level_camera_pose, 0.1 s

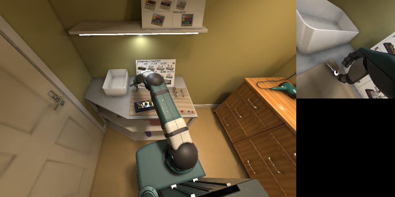R -124 756 754, 0 100 0, -35 0 94, 34, tips 15 22 124, 24 71 126, 6 71 125. Base. Head -12 52. Camera 821, 0 78 62, 100 0 0
R469689439500600500465500594034t500500500i500500500m500500500 B500500500 E500500

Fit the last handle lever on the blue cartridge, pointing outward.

R469691438500600500465500594034t499500500
